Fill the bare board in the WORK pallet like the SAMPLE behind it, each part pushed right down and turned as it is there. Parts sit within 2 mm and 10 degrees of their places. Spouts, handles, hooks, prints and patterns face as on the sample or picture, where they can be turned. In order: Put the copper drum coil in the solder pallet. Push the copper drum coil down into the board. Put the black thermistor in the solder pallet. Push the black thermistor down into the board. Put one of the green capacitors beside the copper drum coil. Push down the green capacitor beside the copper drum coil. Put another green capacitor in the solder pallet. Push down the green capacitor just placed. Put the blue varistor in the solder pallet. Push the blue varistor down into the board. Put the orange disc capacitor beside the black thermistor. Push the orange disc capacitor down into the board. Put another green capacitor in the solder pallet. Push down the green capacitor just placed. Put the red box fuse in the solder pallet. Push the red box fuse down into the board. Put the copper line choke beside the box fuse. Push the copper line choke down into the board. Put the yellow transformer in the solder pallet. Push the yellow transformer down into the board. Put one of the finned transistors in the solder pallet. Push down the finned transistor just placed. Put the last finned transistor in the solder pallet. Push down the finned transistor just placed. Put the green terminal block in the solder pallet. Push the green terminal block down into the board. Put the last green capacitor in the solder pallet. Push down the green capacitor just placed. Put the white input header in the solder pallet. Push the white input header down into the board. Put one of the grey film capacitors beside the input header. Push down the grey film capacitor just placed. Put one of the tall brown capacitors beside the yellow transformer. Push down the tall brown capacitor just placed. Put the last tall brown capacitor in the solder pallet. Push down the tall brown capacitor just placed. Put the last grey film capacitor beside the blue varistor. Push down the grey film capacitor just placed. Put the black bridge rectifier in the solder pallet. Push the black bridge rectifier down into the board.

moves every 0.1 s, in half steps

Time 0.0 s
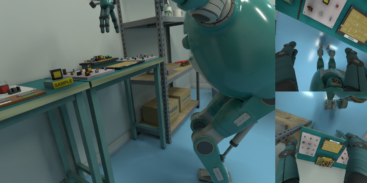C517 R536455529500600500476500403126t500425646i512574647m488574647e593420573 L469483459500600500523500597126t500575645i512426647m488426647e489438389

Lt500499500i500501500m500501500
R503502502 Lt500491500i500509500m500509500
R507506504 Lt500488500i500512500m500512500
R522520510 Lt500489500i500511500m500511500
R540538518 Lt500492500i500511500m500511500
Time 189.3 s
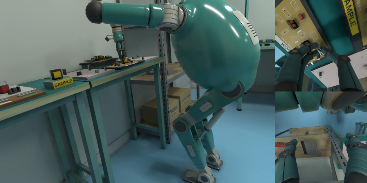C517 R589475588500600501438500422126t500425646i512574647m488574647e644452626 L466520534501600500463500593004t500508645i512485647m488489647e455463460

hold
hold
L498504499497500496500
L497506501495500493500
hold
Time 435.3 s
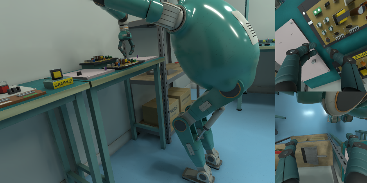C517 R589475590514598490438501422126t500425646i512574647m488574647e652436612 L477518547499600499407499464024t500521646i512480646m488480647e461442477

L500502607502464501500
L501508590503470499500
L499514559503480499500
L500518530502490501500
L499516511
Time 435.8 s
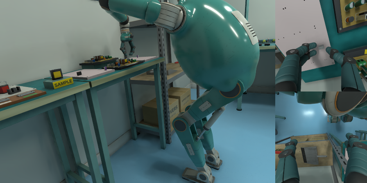C517 R589475590514598490438501422126t500425646i512574647m488574647e652436612 L477521568499600500418499443024t500521646i512480646m488480647e465444496

L499512502
L500506500500500500500
hold
hold
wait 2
L498508499
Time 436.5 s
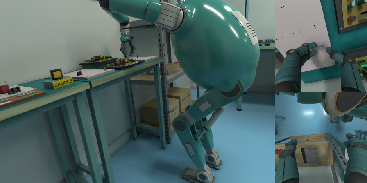C517 R589475590514598490438501422126t500425646i512574647m488574647e652436612 L477522568499600500418499443024t500521646i512480646m488480647e465445496

L497516498
L498522499
L500522500
L500520500
L500516500
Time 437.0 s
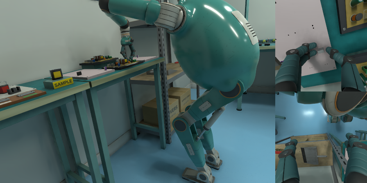C517 R589475590514598490438501422126t500425646i512574647m488574647e652436612 L476527568499600500418499443024t500521646i512480646m488480647e464447497

hold
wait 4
Lt500492500i500492501m500505501
hold
hold
L498502499i500493500m500505501
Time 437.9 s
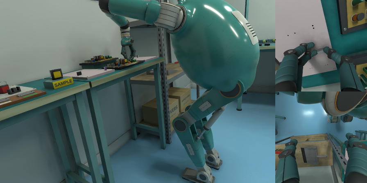C517 R589475590514598490438501422126t500425646i512574647m488574647e652436612 L476527568499600500418499443019t500515646i512474647m488483648e464448497

Lt500498500i500493500m500505501
L498502499500502500500i500493499m500506500
L498504499i500494499m500506499
hold
Lt500497499i500498500m500505499
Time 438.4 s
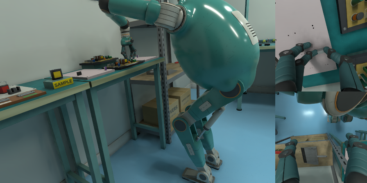C517 R589475590514598490438501422126t500425646i512574647m488574647e652436612 L476527568499600501417500444023t500515647i512465646m488485649e464448497

hold
hold
L498492499
L499480497
L498462492
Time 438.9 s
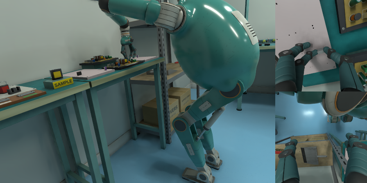C517 R589475590514598490438501422126t500425646i512574647m488574647e652436612 L476525568499600500417500444023t500515646i512464647m488485649e464447496

L496452479
L488450448m500505499
L481454414503502499500e489468405
L475466388
L472480373501502498500m501505499
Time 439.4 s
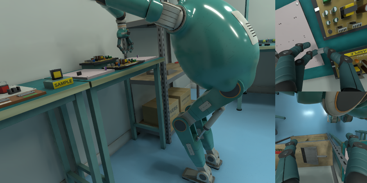C517 R589475590514598490438501422126t500425646i512574647m488574647e652436612 L473514554499600502417500445023t500515646i512464647m488485650e462440476

L471492367502502497500
L470498364504502497500
L472506365
L473514368501502498500
L475526381
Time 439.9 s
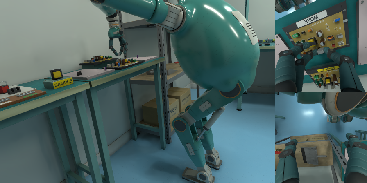C517 R589475590514598489438501422126t500425646i512574647m488574647e652436612 L465514514501600505416504446023t500515646i512464647m488485650e466448437

L478534401501502498500
L486536435
L493534467
L497528489
L498518499
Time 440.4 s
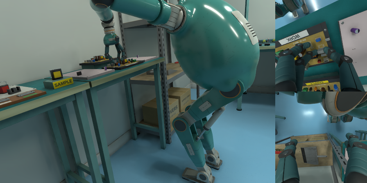C517 R589475590514598490438501422126t500425646i512574647m488574647e652436612 L462522498502600506415505447023t500515646i512464647m488485650e472454422

L500510500
hold
hold
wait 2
L501502503
L502506505500498500500
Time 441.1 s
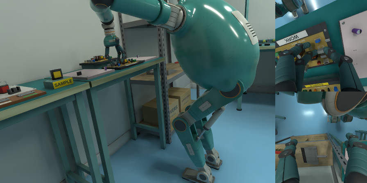C517 R589475590514598490438501422126t500425646i512574647m488574647e652436612 L462524499502600506415505447023t500515646i512464647m488485650e472454422

L501506503
hold
hold
hold
L500500500498500499500
L500500500497498496500
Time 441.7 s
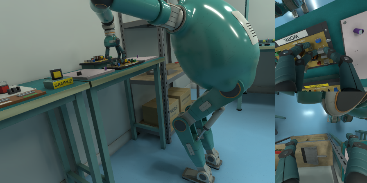C517 R589475590514598490438501422126t500425646i512574647m488574647e652436612 L462525499503600505416505447023t500515646i512464647m488485650e471454423

hold
hold
hold
L500504500
L499508502
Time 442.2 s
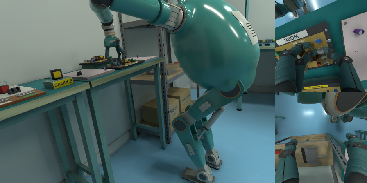C517 R589475590514598490438501422126t500425646i512574647m488574647e652436612 L462525499504600504416506446023t500515646i512464647m488485650e471454423

L500510500
L500508500
hold
hold
hold
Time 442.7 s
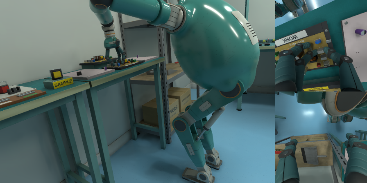C517 R589475590514598490438501422126t500425646i512574647m488574647e652436612 L462526499504600504416506446023t500515646i512464647m488486650e471454424

hold
hold
Lt500506499m500497500
Lt500505498m500495500
Lt500505498m500494500
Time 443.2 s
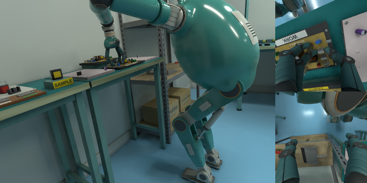C517 R589475590514598490438501422126t500425646i512574647m488574647e652436612 L462526499504600504416506446027t500518645i512464647m488484650e471454424

Lt500506499m500497499
Lt500503501
Lt500501501m500499499
Lt500499501m500499499
Lt500498500
Lm500500498
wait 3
L500492500
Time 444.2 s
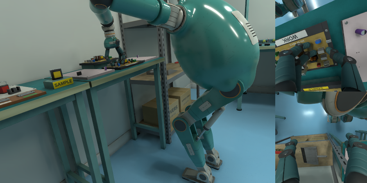C517 R589475590514598490438501422126t500425646i512574647m488574647e652436612 L462526499504600504416506446031t500521645i512464647m488480647e471454424

L502484501500502500500
L503476502499506502500
L507476504498514503500
L515482510497528505500
L521492516494536506500e489484524
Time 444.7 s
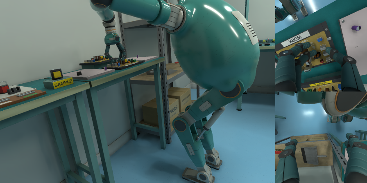C517 R589475590514598490438501422126t500425646i512574647m488574647e652436612 L464521500502600503410503456031t500521645i512464647m488480647e470453425

L517500514494530506500e489484524
L511506509498520503500
L505508503499510502500
L502506501
L500508500
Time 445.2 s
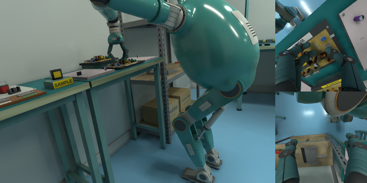C517 R589475590514598490438501422126t500425646i512574647m488574647e652436612 L466522502499600500404499471031t500521645i512464647m488480647e468451428

L498510499
L499512497
L497512496
Lt500502501
Lt500504502
Lt500505503
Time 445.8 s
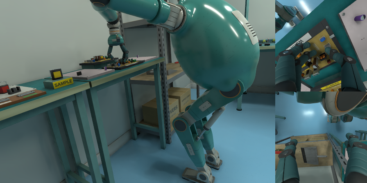C517 R590475590514598490438501422126t500425646i512574647m488574647e652436612 L466523502498600500404498471029t500519645i512464647m488480647e468452428

Lt500506503
Lt500498501i500504500m500504500
L499500497t500497500i500512500m500505500
L497490494499496497500i500512500m500504500
L482482483501480498500i500512500
L465482469501460498500i500512500
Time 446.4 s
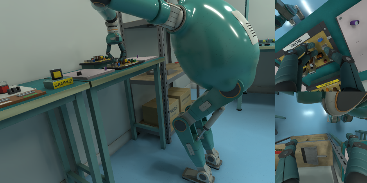C517 R589475590514598490438501422126t500425646i512574647m488574647e652436612 L463521499499600500408499462018t500516645i512477647m488485647e470452426

L440490448501434498500t500498499i500501499m500502499
L420496430500412500500t500493498i500502499m500506498
L410498420500400500500t500501500i500501500m500501500
L406500418500396500500t500497499i500506499m500503499
L406500418500396500500t500494497i500509498m500505498
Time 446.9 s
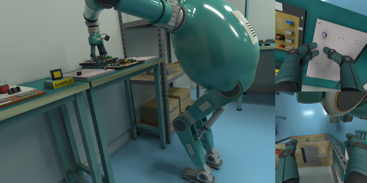C517 R589475590514598490438501422126t500425646i512574647m488574647e652436612 L443520482500600501460500408012t500514644i512482646m488488646e477456415

L406500418497396501500t500502501i500501501m500498501
L416500426497406501500i500501501m500496501
L429502438499422502500m500495502
L453504460499448502500
L477506480499474502500
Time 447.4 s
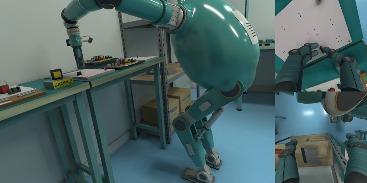C517 R589475590514598490438501422126t500425646i512574647m488574647e652436612 L423521464500600500537500407013t500515645i512485646m488486647e478457414

L492506493499490502500
L498506499
hold
hold
L500500500
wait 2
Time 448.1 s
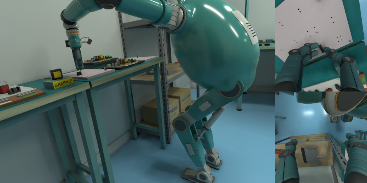C517 R589475590514598490438501422126t500425646i512574647m488574647e652436612 L422522463499600499540499408013t500516645i512485646m488485647e478457414

L500508500
L500516500
L500520500
L500520500
L500518500
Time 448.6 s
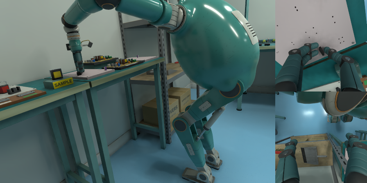C517 R589475590514598490438501422126t500425646i512574647m488574647e652436612 L422526463500600499540499408013t500516645i512485646m488485647e477457414

L499514502
hold
L500502500
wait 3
Lt500492499m500510496
hold
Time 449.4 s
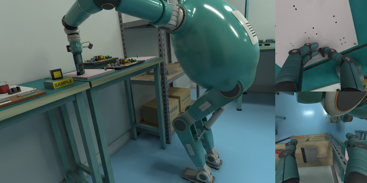C517 R589475590514598490438501422126t500425646i512574647m488574647e652436612 L422527463499600499540499408011t500514645i512485646m488487646e477457414

Lm500510496
Lt500497500m500508497
Lt500495500m500508497
Lt500493499m500509496
Lt500491498m500509496
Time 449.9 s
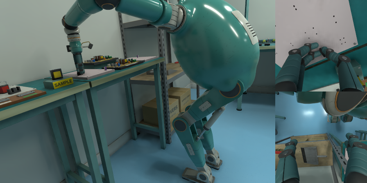C517 R589475590514598490438501422126t500425646i512574647m488574647e652436612 L422527463499600499540499408002t500509646i512485646m488494644e477457414

Lt500490497m500510495
Lt500490496
Lt500491494
hold
hold
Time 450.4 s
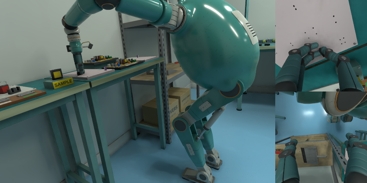C517 R589475590514598490438501422126t500425646i512574647m488574647e652436612 L422527463499600499540499408001t500507645i512485646m488493644e477457414

L500490500
L502480501
L507468504501506498500
L516462513501516498500
L542466532500540500500
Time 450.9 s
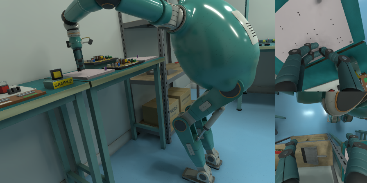C517 R589475590514598490438501422126t500425646i512574647m488574647e652436612 L423521464500600500535500406001t500507644i512485646m488493644e478457414

L567476553500568500500
L586486571500588500500
L599496580500600500500
L605500583500606500500
L606500584500608500500
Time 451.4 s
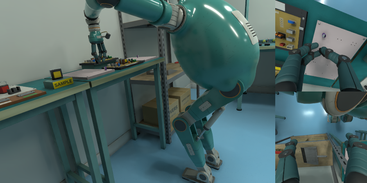C517 R589475590514598490438501422126t500425646i512574647m488574647e652436612 L447518483499600500455499411001t500507644i512485646m488493644e477456415

L601500581501602498500
L597502577499596497500
L578508562498576499500e467484550
L554514544501554498500e478486540
L527516522501528498500
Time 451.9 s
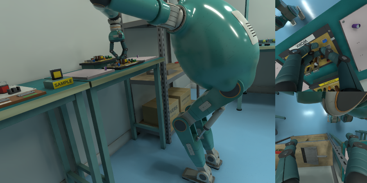C517 R589475590514598490438501422126t500425646i512574647m488574647e652436612 L469519501499600500405499468001t500507644i512485646m488493644e469453427

L510522508501510498500
L502520501
L500514500
hold
hold
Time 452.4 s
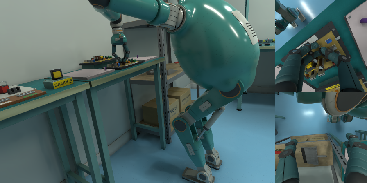C517 R589475590514598490438501422126t500425646i512574647m488574647e652436612 L471523502499600500404499472001t500507644i512485646m488493644e468453428

hold
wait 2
L498506499500502500500
L498510499500504500500
L498508499
hold
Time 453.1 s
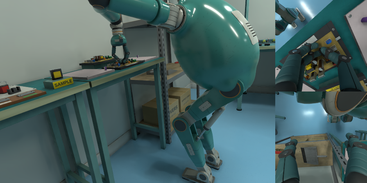C517 R589475590514598490438501422126t500425646i512574647m488574647e652436612 L470525502499600500403499474001t500507644i512485646m488493644e468454428

hold
hold
hold
L500500500499500497500
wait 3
L500504500
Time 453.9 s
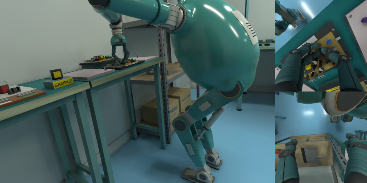C517 R589475590514598490438501422126t500425646i512574647m488574647e652436612 L470525502501600500403501474001t500507644i512485646m488493644e468454428

L500506500
L500508500
L500506500
L500504500
hold
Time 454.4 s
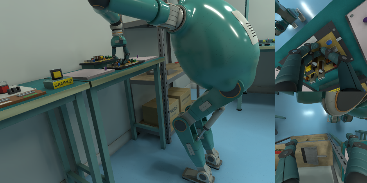C517 R589475590514598490438501422126t500425646i512574647m488574647e652436612 L470526502501600500403500474001t500507644i512485646m488493644e468454429

hold
hold
hold
Lt500509501m500494501
Lt500508501
